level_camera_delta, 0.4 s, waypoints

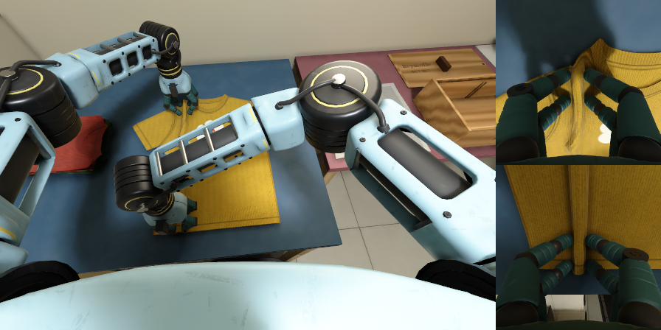R -167 532 135, 0 100 0, 99 0 10, 13, tips 19 -13 131, 19 16 131, -19 17 131, -19 -16 131. L -202 532 495, 1 100 0, 100 -1 9, 14, tips 19 13 131, 19 -16 131, -19 -17 131, -19 16 131. Base. Head 0 62. Camera 1308, 0 88 47, 100 0 0

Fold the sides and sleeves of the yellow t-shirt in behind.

R500503500500500500487t500508500i500494500m500502500r500501500 L499502500500500500490t500492500i500501500m500501500r500494500 B500500500
